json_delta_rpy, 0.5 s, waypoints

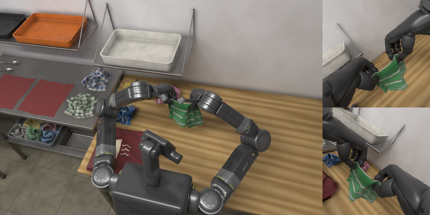R 453 -80 331, 6 24 -97, 96 27 12, 0, tips 17 45 122, 20 60 126, 5 58 125, -13 54 122, -28 56 109. L 454 17 332, 5 -24 -97, -94 31 -12, 0, tips 15 -46 121, 21 -59 125, 4 -57 124, -12 -55 122, -28 -56 109. Base. Camera -302 -248 1293, 58 25 -78, 27 -96 -10

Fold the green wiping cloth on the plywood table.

{"right": {"position": {"x": -1.4, "y": -0.5, "z": -0.2}, "rotation": {"roll": 0.0, "pitch": 0.1, "yaw": 0.0}, "thumb": {"thumb_x": 0.1, "thumb_y": 12.9, "thumb_z": -5.3}, "index": {"index_x": -0.5, "index_y": -13.0, "index_z": -4.9}, "middle": {"middle_x": 0.1, "middle_y": -3.8, "middle_z": -1.7}, "ring": {"ring_x": 0.0, "ring_y": -0.1, "ring_z": 0.0}, "little": {"little_x": 0.1, "little_y": 0.0, "little_z": 0.0}}, "left": {"position": {"x": -1.5, "y": 0.4, "z": -0.7}, "rotation": {"roll": 0.1, "pitch": 0.1, "yaw": 0.0}, "thumb": {"thumb_x": 2.1, "thumb_y": -10.6, "thumb_z": -4.8}, "index": {"index_x": -0.3, "index_y": 10.5, "index_z": -3.8}, "middle": {"middle_x": 0.6, "middle_y": 2.3, "middle_z": -1.0}, "ring": {"ring_x": 0.0, "ring_y": -0.5, "ring_z": 0.0}}, "base": {"forward": -0.1, "left": 0.0, "turn_left": 0.0}}
